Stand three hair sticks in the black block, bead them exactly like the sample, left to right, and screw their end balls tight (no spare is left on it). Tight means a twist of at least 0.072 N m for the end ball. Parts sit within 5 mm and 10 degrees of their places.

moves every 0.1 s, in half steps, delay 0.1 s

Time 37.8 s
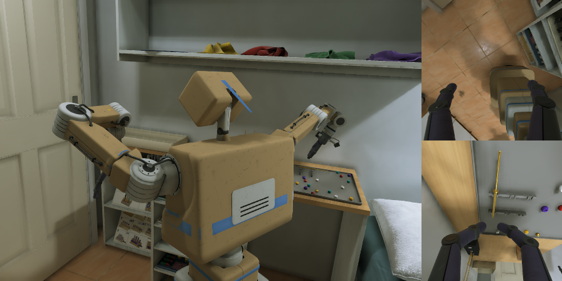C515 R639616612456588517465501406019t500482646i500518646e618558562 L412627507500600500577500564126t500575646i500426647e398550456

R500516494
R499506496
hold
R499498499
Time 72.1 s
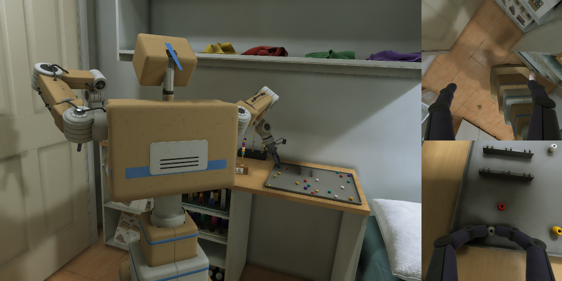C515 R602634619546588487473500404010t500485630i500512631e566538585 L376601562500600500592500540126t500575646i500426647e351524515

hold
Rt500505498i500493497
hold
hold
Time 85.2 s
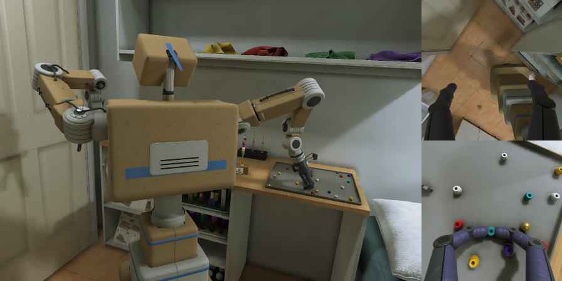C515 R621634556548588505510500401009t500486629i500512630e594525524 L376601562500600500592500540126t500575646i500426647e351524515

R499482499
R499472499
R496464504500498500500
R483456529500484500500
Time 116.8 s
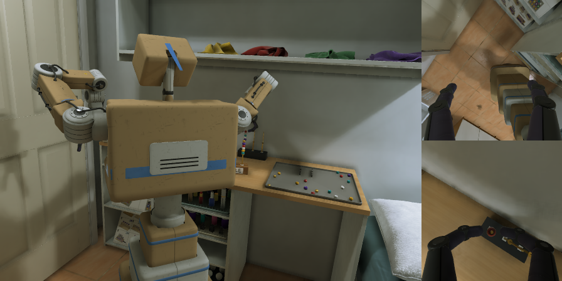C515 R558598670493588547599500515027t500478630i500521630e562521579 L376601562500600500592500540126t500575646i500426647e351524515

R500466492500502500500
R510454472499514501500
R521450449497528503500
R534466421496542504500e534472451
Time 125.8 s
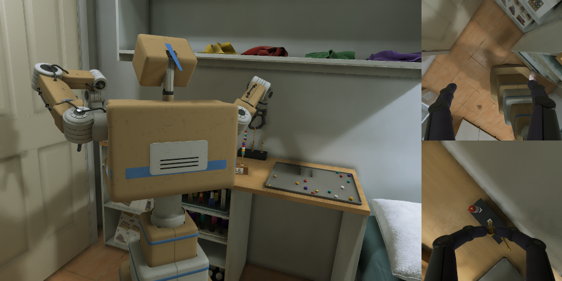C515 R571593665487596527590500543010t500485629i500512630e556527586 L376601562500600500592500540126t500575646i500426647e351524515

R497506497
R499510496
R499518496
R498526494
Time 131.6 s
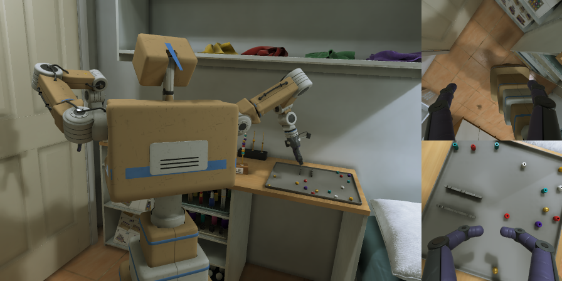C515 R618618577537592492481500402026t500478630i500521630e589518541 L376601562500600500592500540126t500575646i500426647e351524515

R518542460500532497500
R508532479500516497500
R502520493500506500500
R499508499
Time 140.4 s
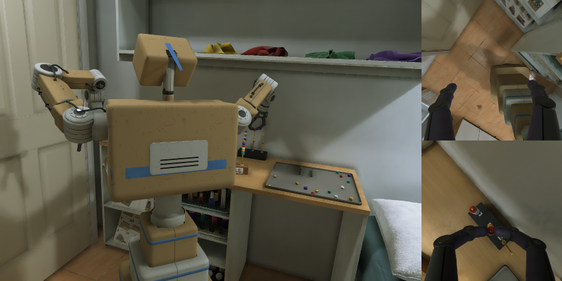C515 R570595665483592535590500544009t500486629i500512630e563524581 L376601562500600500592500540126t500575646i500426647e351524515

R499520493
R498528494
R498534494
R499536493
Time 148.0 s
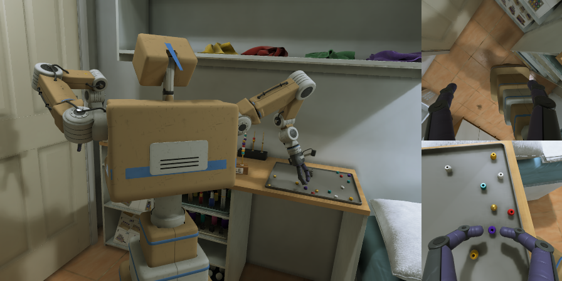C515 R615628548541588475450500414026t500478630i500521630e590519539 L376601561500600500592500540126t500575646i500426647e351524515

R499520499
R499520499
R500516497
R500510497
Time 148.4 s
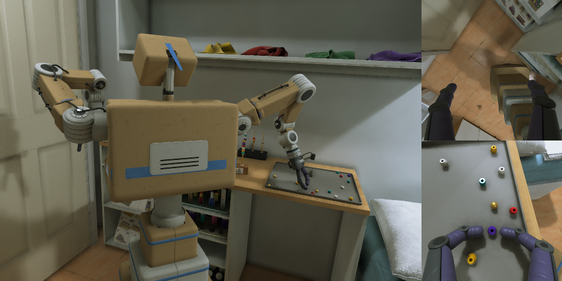C515 R615632548541588475450500414026t500478630i500521630e591523541 L376601562500600500592500540126t500575646i500426647e351524515

R499504499
hold
hold
hold
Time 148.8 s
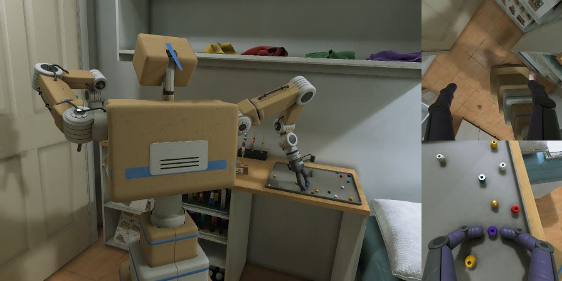C515 R615634548541588475450500414026t500478630i500521630e591524541 L376601562500600500592500540126t500575646i500426647e351524515

Rt500505500i500495500
hold
Ri500495500
Rt500503500i500495500
Ri500495500
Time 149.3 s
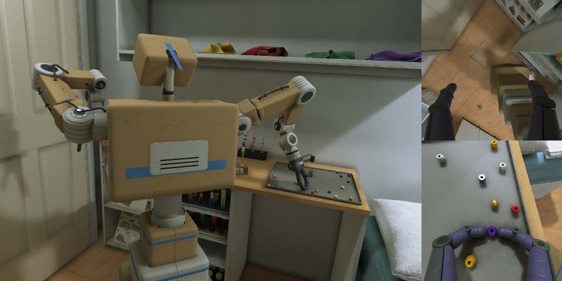C515 R615634548541588475450500414016t500483630i500515630e591524541 L376601562500600500592500540126t500575646i500426647e351524515

Rt500503500i500495500
Rt500499499i500498499
Rt500501498i500496497
R500498497t500504497i500493495
hold
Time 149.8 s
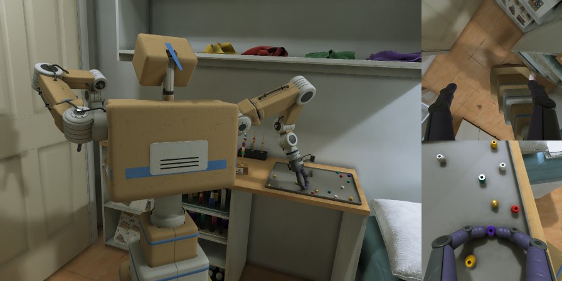C515 R615634548541588476449500414013t500483629i500513630e591524541 L376601562500600500592500540126t500575646i500426647e351524515

Rt500505498i500494497
hold
hold
R500496497t500505498i500493497
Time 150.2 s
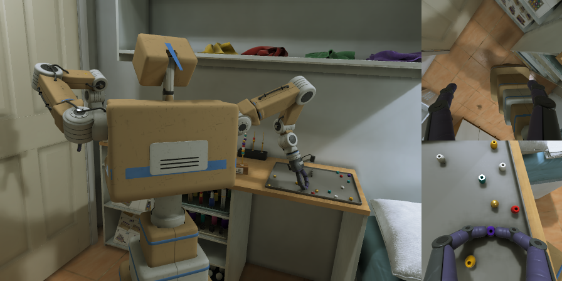C515 R615634548541588475450500414012t500484629i500513629e591524541 L376601562500600500592500540126t500575646i500426647e351524515

R500494497
hold
hold
R499496499
R499494499
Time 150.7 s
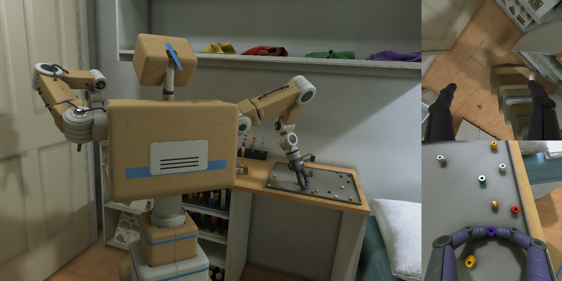C515 R615633548541588476450500414011t500485629i500513630e591523541 L376601562500600500592500540126t500575646i500426647e351524515

R497488497
R499482496
R499472499
R497466505500496500500
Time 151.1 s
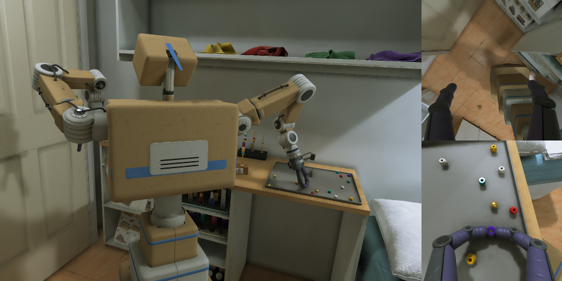C515 R615630548541588475449500414011t500485629i500513630e590521540 L376601562500600500592500540126t500575646i500426647e351524515

R488456529500480500500
R477450553500464500500
R470452572500450500500
R467456586500442500500
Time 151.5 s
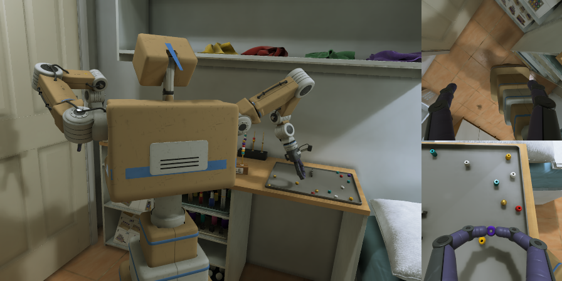C515 R611621559546588486471500404011t500485629i500513630e587515539 L376601562500600500592500540126t500575646i500426647e351524515

R465460593500438500500
R465460593500438500500
R465462590501440501500
R465462590503440500500
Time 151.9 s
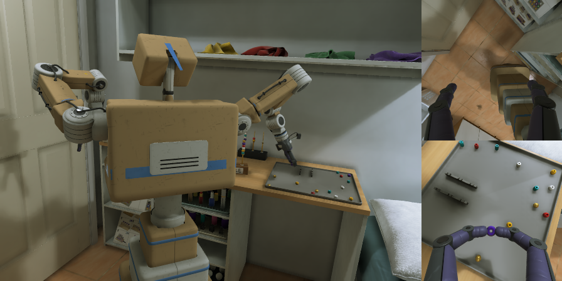C515 R603613579547588506515499401011t500485629i500513630e585513540 L376601562500600500592500540126t500575646i500426647e351524515

R464460591503438500500
R464460591500438500500
R464460591500440500500
R465462590503440500500
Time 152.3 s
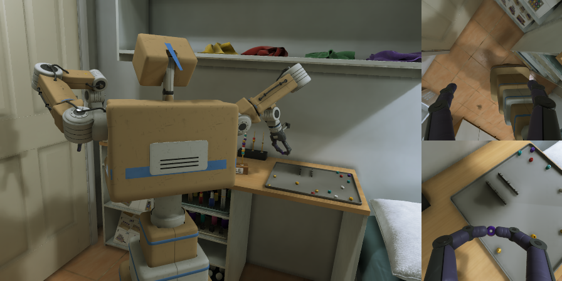C515 R596605599540588526556499417011t500485629i500513630e584512541 L376601562500600500592500540126t500575646i500426647e351524515

R465462590503438500500
R465460590501438501500
R464460591501438501500
R464460591503440500500
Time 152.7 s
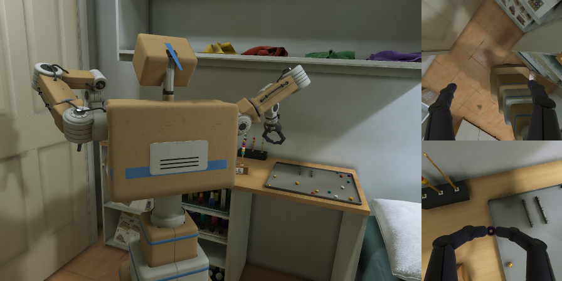C515 R588598620524588541586500450011t500485629i500513630e585514543 L376601562500600500592500540126t500575646i500426647e351524515

R462462593503438500500
R465466593503438500500
R465472593501438501500
R463476594500438500500
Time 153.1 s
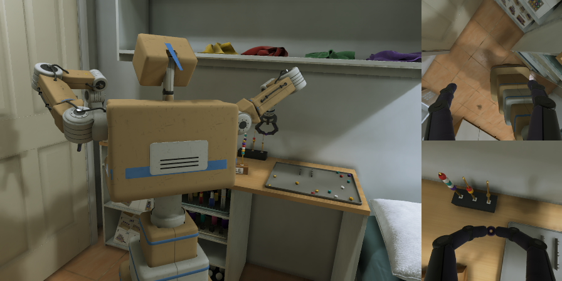C515 R580591640503588547600500492011t500485629i500513630e582516553 L376601562500600500592500540126t500575646i500426647e351524515

R464484589501442499500
R467488583503446500500
R475492559503460500500
R485496537503474500500
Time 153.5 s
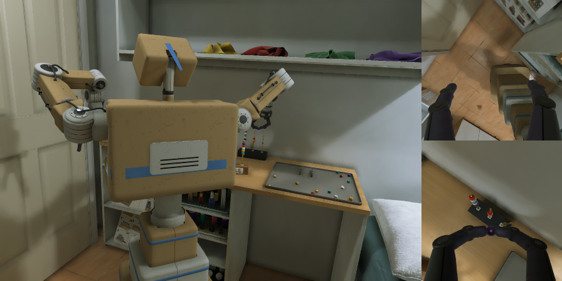C515 R573589657486588545596500529011t500485629i500513630e574518568 L376601562500600500592500540126t500575646i500426647e351524515

R491500516
R497504505501496501500
R499504499
R500502497
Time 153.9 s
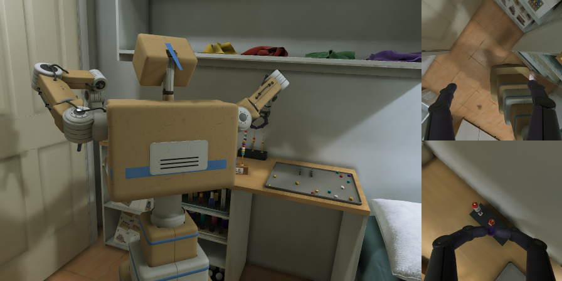C515 R571591660483588545594500535011t500485629i500513630e572520571 L376601562500600500592500540126t500575646i500426647e351524515

R499500496
R499500496
hold
hold
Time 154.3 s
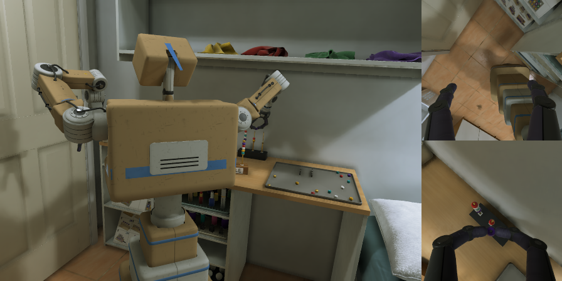C515 R571591660483588545594500535011t500485629i500513630e572520570 L376601562500600500592500540126t500575646i500426647e351524515

hold
hold
hold
R499494496
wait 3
R497496503
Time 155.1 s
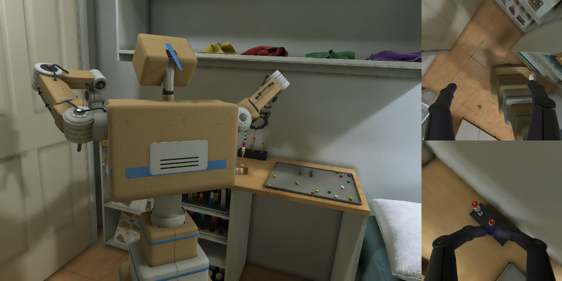C515 R571591660483588545594500535011t500485629i500513630e572520570 L376601562500600500592500540126t500575646i500426647e351524515

R497498508
R494500514
R495500515
R495502512
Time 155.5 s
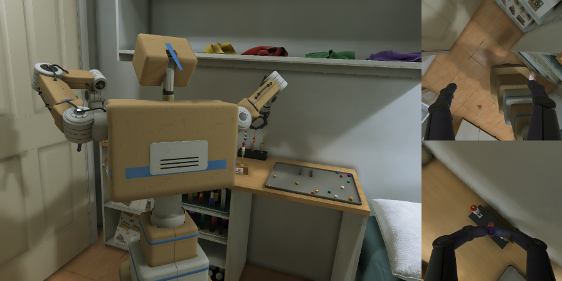C515 R571592663483588545594501535011t500485629i500513630e570521573 L376601562500600500592500540126t500575646i500426647e351524515

R497504505
R499504501
R499502499
R499506499
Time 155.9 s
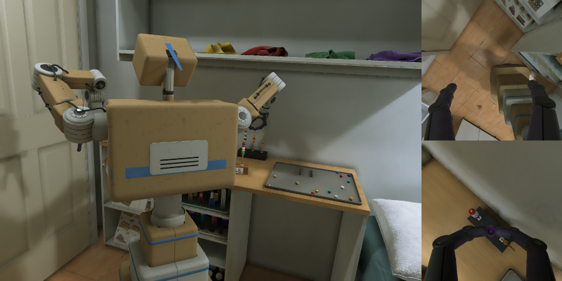C515 R570593665483588545594500535011t500485629i500513630e570522575 L376601562500600500592500540126t500575646i500426647e351524515

R499510496
R498518494
R498524494
R498530494
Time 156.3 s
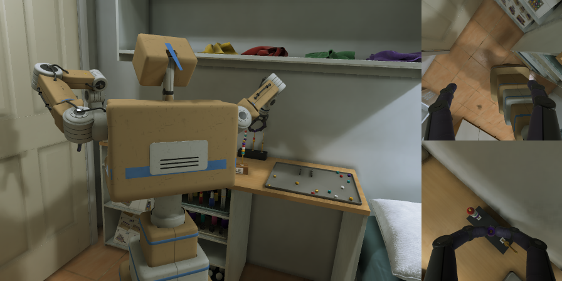C515 R570598664483588545594500534011t500485629i500513630e570524575 L376601562500600500592500540126t500575646i500426647e351524515

R498532494
R498526494
R498516494
R499504496
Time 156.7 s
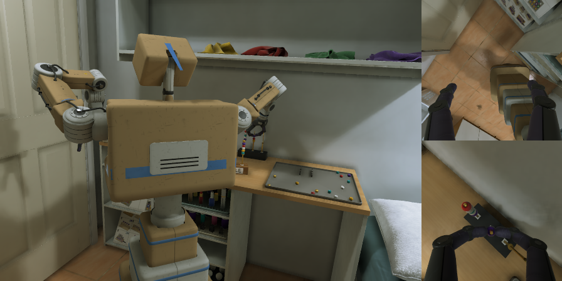C515 R570604664483588545594500534011t500485629i500513630e571526576 L376601562500600500592500540126t500575646i500426647e351524515

hold
hold
Rt500503499i500494497
Rt500501499i500498499
Rt500499500i500501500
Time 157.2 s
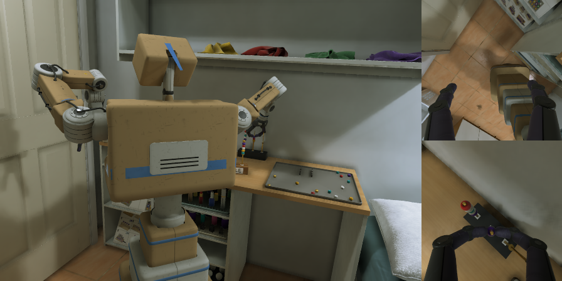C515 R570604664483588545594500535012t500485630i500513630e572527576 L376601562500600500592500540126t500575646i500426647e351524515

Rt500497500i500503500
Rt500495500i500505500
Rt500493500i500508500
Rt500496500i500506500
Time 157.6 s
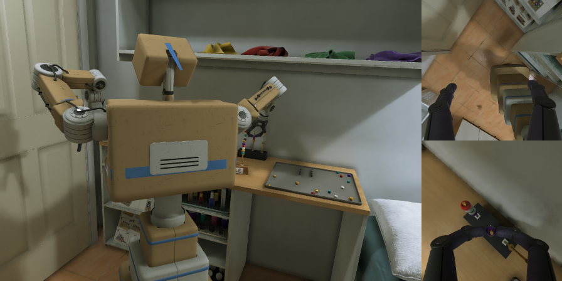C515 R570604664483588545594500535019t500481630i500516630e572527576 L376601562500600500592500540126t500575646i500426647e351524515

Rt500499500
R499494496
R499482496
R499466496
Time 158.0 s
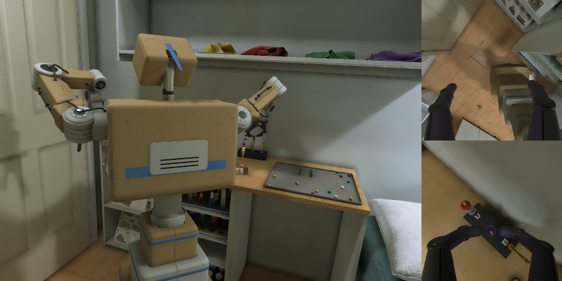C515 R570604664483588545594501534027t500478630i500521630e572526575 L376601562500600500592500540126t500575646i500426647e351524515

R505440490
R517422483501502499500
R540434461501516499500
R563464441501532499500
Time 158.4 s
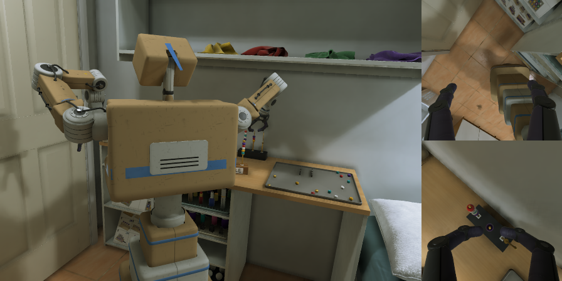C515 R573591662484587546594500533027t500478630i500521630e573519570 L376601562500600500592500540126t500575646i500426647e351524515

R578488431501540499500
R582500427501540499500
R579510427500538497500
R578514428500538497500e529500448
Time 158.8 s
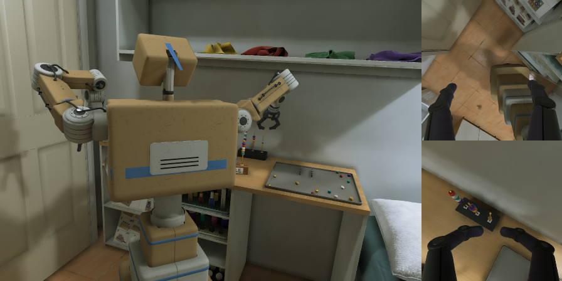C515 R589590648497587550600499506027t500478630i500521630e583518555 L376601561500600500592500540126t500575646i500426647e351524515

R578518428500538497500e524502452
R579520430501538499500e521504454
R579524430501538499500e519508459
R579526430500538497500
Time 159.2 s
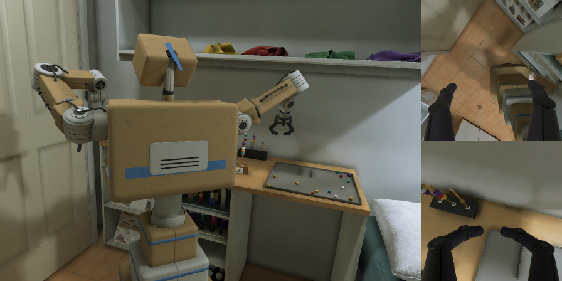C515 R607594634512586550598499479027t500478630i500521630e588519544 L376601562500600500592500540126t500575646i500426647e351524515

R575524431500536497500
R575524431501536499500
R578524431503538497500
R579526430502538496500
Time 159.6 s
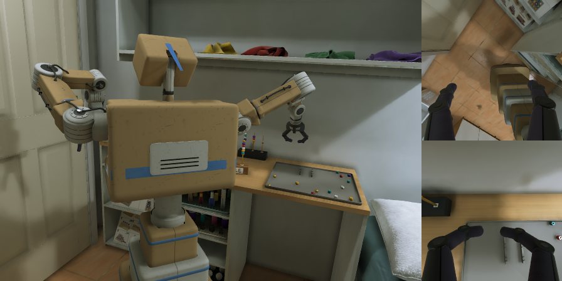C515 R623600620525585546589498454027t500478630i500521630e591520537 L376601562500600500592500540126t500575646i500426647e351524515

R578526431500538497500
R578526428501538499500
R576524429501538499500
R578524431503538497500
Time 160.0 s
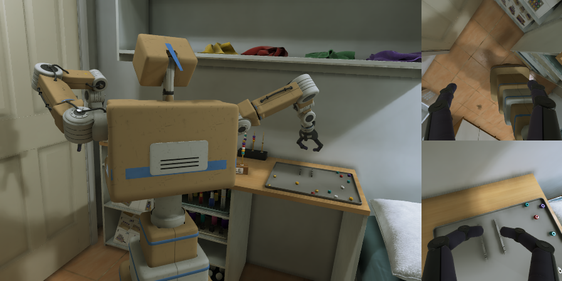C515 R640607605538584538573498432027t500478630i500521630e592523533 L376601562500600500592500540126t500575646i500426647e351524515

R576524432503538497500
R576524432501536499500e513528499
R578524431500538497500e514534504
R576526432500536497500
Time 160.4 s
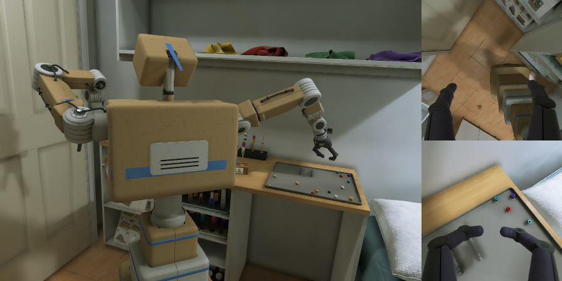C515 R658612591547584528552499414027t500478630i500521630e595528532 L376601562500600500592500540126t500575646i500426647e351524515

R575530431502534496500
R570534435503532497500
R555538451501528499500
R537540467500520497500
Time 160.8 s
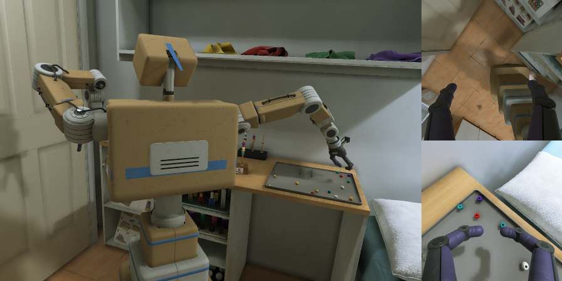C515 R673620577554583516529500404027t500478630i500521630e597537535 L376601561500600500592500540126t500575646i500426647e351524515

R515532484500510497500
R502520493
R499508496
R499502499
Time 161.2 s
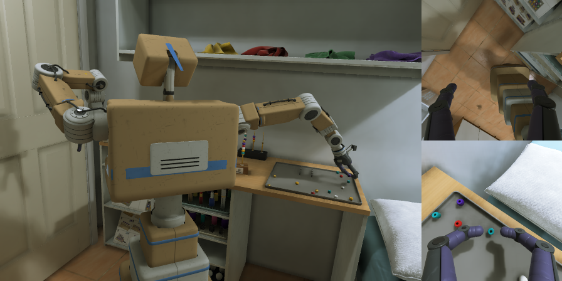C515 R677626575555582513523500403027t500478630i500521630e598541537 L376601562500600500592500540126t500575646i500426647e351524515

hold
hold
hold
hold
R497502497
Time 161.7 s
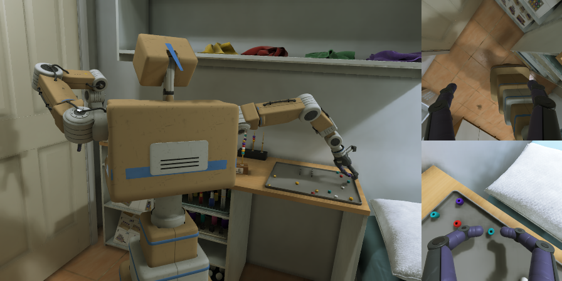C515 R677627575555582513523500403027t500478630i500521630e598541537 L376601562500600500592500540126t500575646i500426647e351524515

R499510499
R499516499
R499520499
R499518499
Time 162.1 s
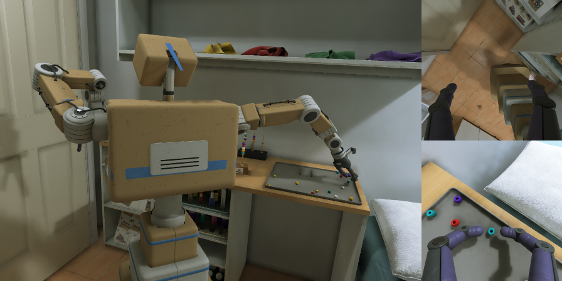C515 R677631575555582513523500403027t500478630i500521630e598543538 L376601562500600500592500540126t500575646i500426647e351524515

R497516497
R499508499
R499504496
hold
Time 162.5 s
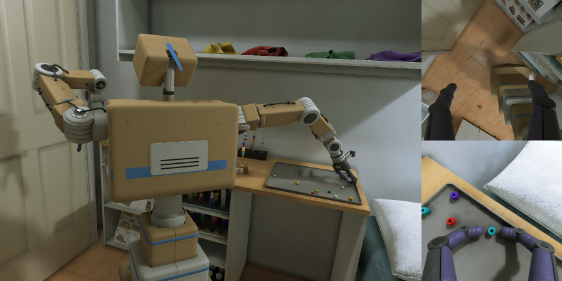C515 R677634575555582513523500403027t500478630i500521630e598545539 L376601562500600500592500540126t500575646i500426647e351524515

R499498499
hold
Rt500506500i500496500
hold
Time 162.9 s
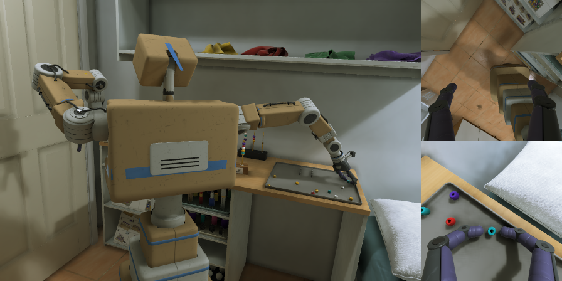C515 R677634575555582513523500403025t500480630i500521630e598545539 L376601562500600500592500540126t500575646i500426647e351524515

Ri500496500
Rt500503500i500496500
Ri500496500
Rt500497500i500496500
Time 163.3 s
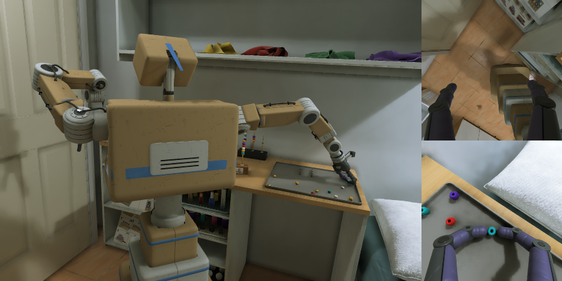C515 R677634575555582513523500403014t500485630i500516630e598545539 L376601562500600500592500540126t500575646i500426647e351524515

Ri500496500
Ri500496500
Ri500496500
Ri500496500
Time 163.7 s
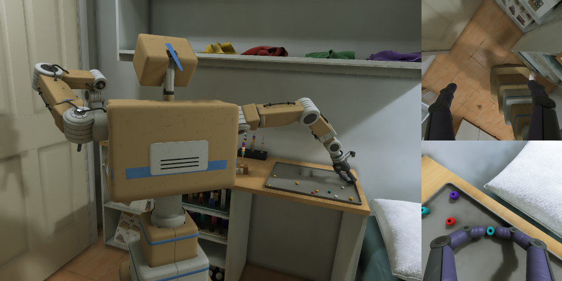C515 R677634575555582513523500403013t500482630i500511630e598545539 L376601562500600500592500540126t500575646i500426647e351524515

Ri500495500
Rt500501500i500500501
Rt500504499i500498498
Rt500506498i500495496
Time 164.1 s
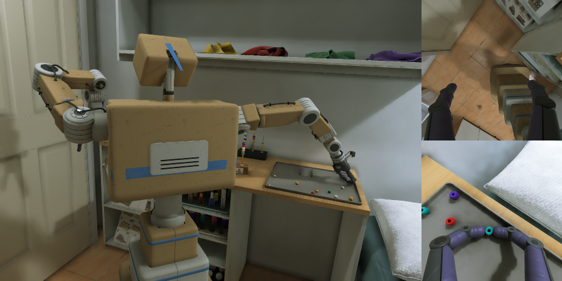C515 R677634575555582513523500403011t500482630i500510631e598545539 L376601562500600500592500540126t500575646i500426647e351524515

Rt500506497i500493495
Rt500505498
Rt500505498i500492496
hold
